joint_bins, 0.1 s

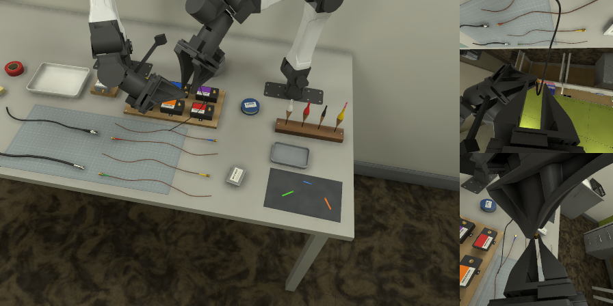R joints 24 2 112 28 40 94, 336 -4 209, 5 86 -50, 76 29 58, 8. L joints 54 -8 103 36 108 19, 321 12 220, 68 -40 -61, 47 88 -5, 28. Camera 1002 211 928, -57 -7 -82, -18 98 4

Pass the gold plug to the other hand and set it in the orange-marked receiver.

128 128 128 128 128 128 0 128 127 129 127 129 128 0
